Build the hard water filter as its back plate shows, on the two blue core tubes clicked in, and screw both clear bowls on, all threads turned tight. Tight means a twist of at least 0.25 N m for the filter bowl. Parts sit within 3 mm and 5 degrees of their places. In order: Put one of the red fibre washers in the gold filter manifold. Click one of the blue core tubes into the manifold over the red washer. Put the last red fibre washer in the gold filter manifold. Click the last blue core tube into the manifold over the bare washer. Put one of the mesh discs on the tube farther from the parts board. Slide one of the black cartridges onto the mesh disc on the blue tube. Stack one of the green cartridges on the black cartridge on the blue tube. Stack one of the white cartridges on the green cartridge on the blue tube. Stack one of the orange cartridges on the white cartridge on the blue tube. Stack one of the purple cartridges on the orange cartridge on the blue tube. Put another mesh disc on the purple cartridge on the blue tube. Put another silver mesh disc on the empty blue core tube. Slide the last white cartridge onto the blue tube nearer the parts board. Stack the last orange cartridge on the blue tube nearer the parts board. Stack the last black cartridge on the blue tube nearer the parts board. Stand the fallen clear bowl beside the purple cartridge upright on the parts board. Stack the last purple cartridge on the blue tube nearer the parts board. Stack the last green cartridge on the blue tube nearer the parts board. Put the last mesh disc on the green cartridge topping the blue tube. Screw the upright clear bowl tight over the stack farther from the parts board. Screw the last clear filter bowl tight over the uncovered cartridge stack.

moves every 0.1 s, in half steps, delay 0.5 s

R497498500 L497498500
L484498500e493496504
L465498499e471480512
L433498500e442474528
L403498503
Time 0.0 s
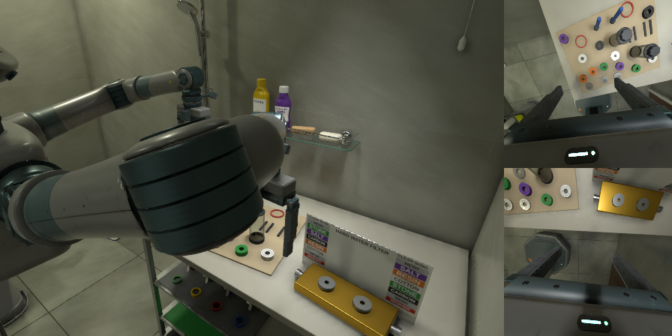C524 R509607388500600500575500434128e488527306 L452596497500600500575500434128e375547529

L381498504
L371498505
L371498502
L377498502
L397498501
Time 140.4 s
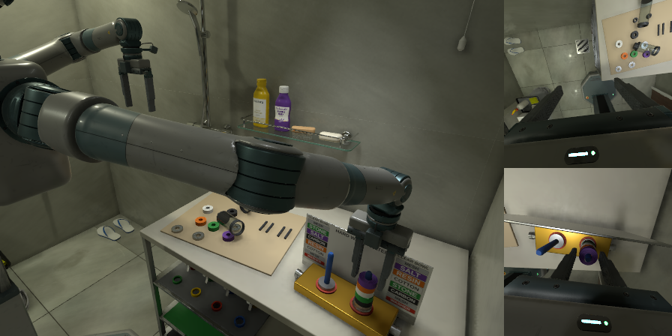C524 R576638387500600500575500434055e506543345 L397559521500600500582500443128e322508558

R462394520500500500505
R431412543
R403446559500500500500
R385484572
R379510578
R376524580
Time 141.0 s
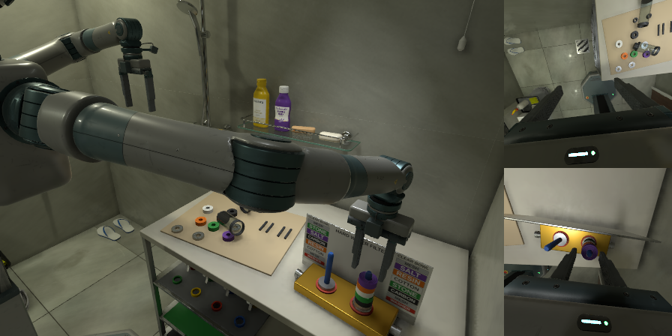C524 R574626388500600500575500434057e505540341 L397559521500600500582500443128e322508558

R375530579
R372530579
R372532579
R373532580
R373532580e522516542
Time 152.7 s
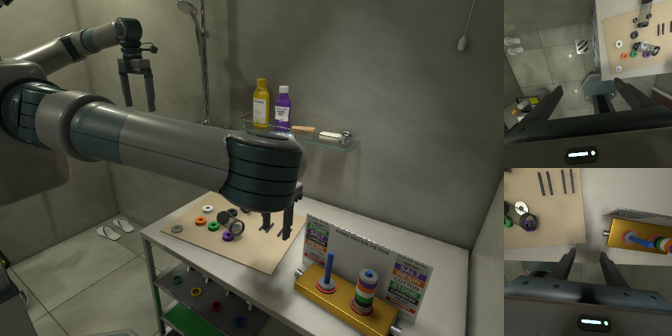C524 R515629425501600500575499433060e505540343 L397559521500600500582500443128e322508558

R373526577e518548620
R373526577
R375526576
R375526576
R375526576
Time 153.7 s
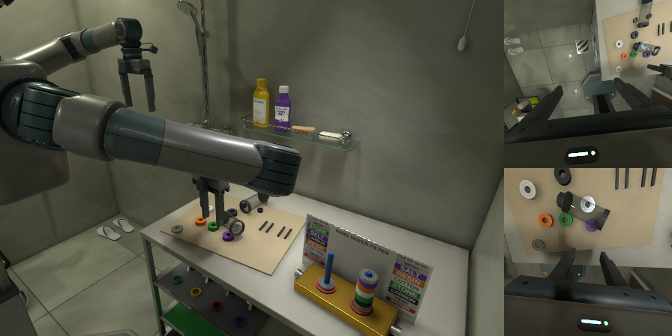C524 R465640457500600500575500433060e511560387 L397559521500600500582500443128e322508558

R402554558
R433560538
R462556520
R484538506
hold
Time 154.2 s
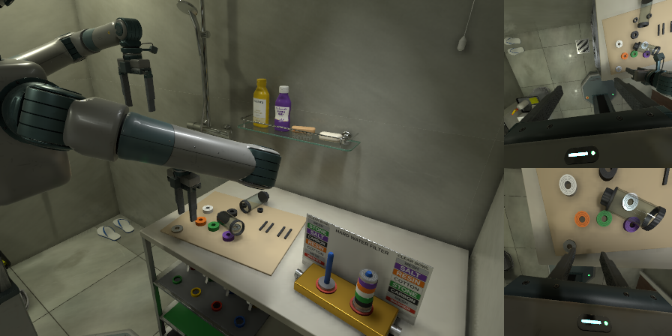C524 R440647472500600500575500434060e503572416 L397559521500600500582500443128e322508558

hold
hold
hold
hold
hold
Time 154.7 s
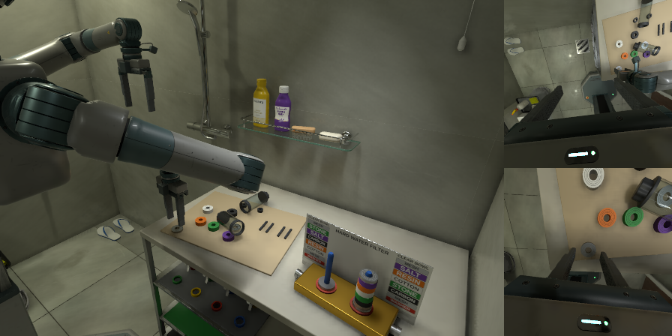C524 R431657477500600500575500433060e496580424 L397559521500600500582500443128e322508558

R501498499
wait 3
R500518497e499502501
R500534497
R500546497
R500544497
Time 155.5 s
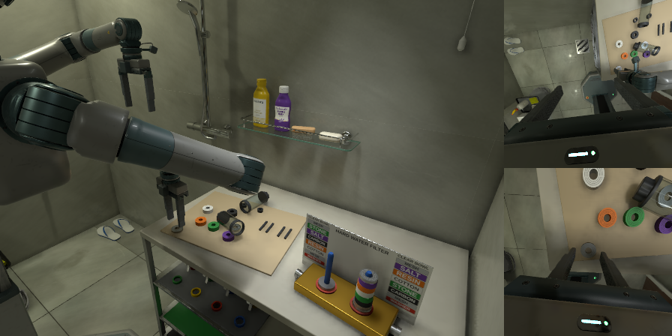C524 R432657477500600500575500434060e496581423 L397559521500600500582500443128e322508558

R500530497
hold
R499504499
R499500499500500500478
hold
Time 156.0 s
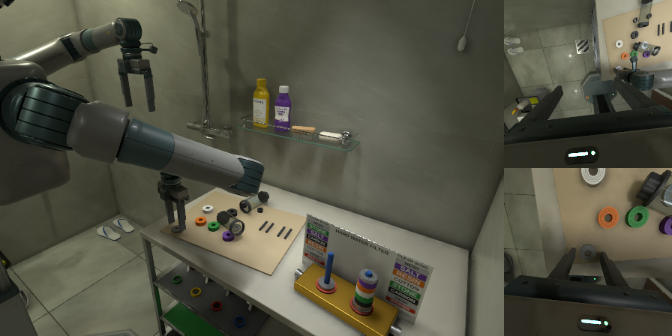C524 R432663477500600500575500434060e495583423 L397559521500600500582500443128e322508558

hold
hold
hold
R499498499500500500493
hold
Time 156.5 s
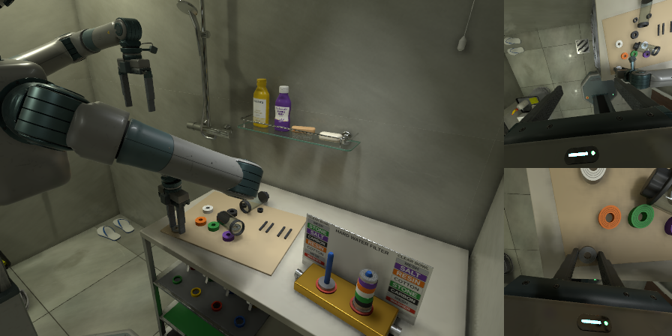C524 R432666477500600500575500434043e495584422 L397559521500600500582500443128e322508558

R499498499500500500504
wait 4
R503476497
R507450493
R531426481
R557416465
R584426447e557428423
R603440435
R613454429
R616462426
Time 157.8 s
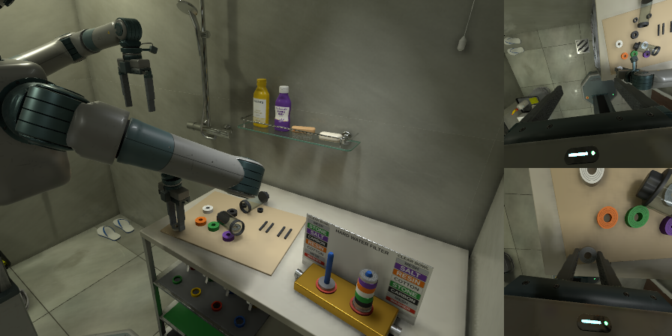C524 R434659477500600500575500434043e497581421 L397560521500600500582500443128e322508558

R618464428
R618464428
R618464428
R619464426e509436380
R619464426
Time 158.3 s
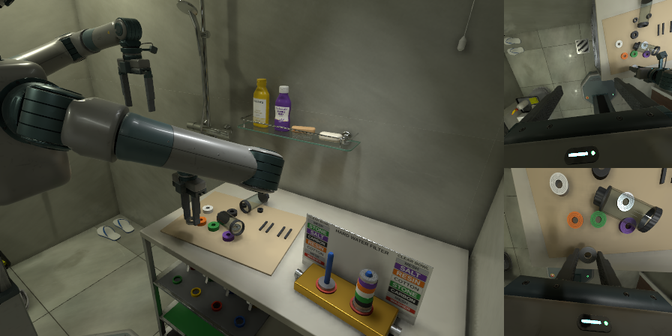C524 R452648466500600500575501434043e507570406 L397559521500600500582500443128e322508558

R618464428
R618464428
R618464428
R618462428
R618462428
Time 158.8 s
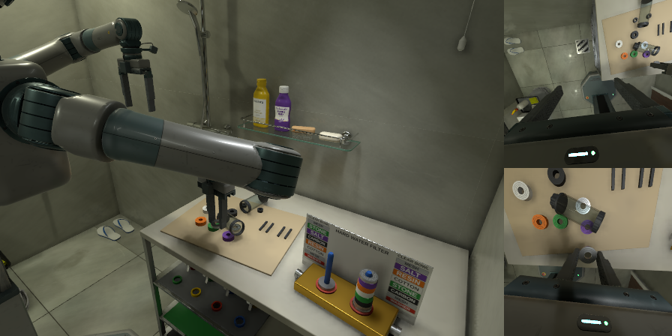C524 R479640450499600500575500434043e512554373 L397559521500600500582500443128e322508558

R618462428
R618462428
R618464428
R618464428
R618464428
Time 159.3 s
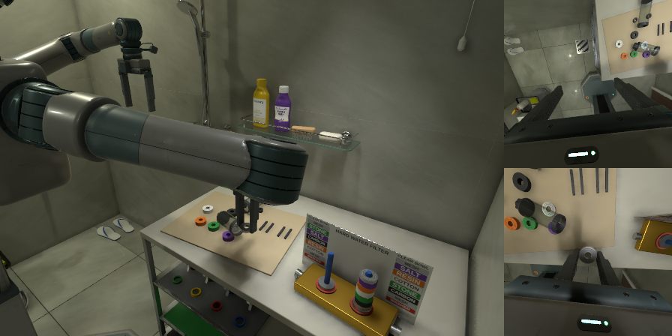C524 R504633435499600500575501434043e509545352 L397559521500600500582500443128e322508558

R616462426
R618462428
R613466429
R605484434
R590504442
